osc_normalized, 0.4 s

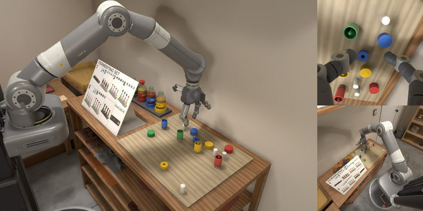R 717 -35 126, 3 2 -100, 89 45 3, 49, tips 0 -37 176, 30 124 157, 0 35 178, -30 125 157. Base. Camera 140 -897 796, 37 78 -50, 91 -42 1

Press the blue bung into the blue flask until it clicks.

[0.045, -0.294, -0.165, 0.002, 0.004, -0.095, 0.35, 0.000, 0.000, 0.000, 0.000, 0.000, 0.000, 0.000, 0.000, 0.000, 0.000, 0.000, 0.000, 0.000, 0.000, 0.000]
